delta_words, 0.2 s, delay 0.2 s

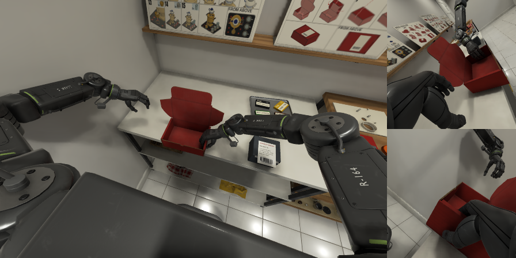R 62 614 321, -19 97 -18, -97 -16 19, 4, tips 15 32 103, 18 49 105, 3 49 105, -11 48 102, -23 49 91. L -250 482 456, 23 97 5, -95 24 -20, 48, tips 12 -9 104, 18 -70 105, 3 -70 105, -10 -71 102, -23 -72 92. Base. Head 18 55. Camera 1420, 0 82 57, 100 0 0

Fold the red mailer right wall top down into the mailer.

R near 3 close 4t499511496i500490496m500496498r500500500l500501500 L near 1 open 1t500499500i500500500m500500500r500500500l500500500 B500500500
